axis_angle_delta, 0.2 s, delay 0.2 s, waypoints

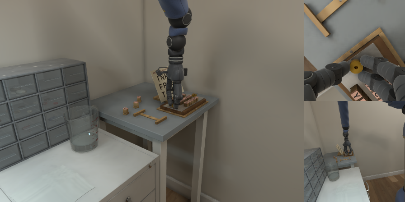R 19 -900 47, -1 0 -100, -20 -98 0, 15, tips 0 -19 176, 15 19 178, -15 17 178. Base. Camera 445 -89 409, -34 -87 -36, -93 37 -1

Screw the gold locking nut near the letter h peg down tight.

position: 0.2 -0.2 0.0; rotation: -0.01 0.00 -1.00 43.8; gripper: 0.0; thumb: 0.0 1.0 -0.3; index: 0.0 -0.8 -0.2; middle: 0.0 -0.6 -0.2
base: 0.0 0.0 0.1
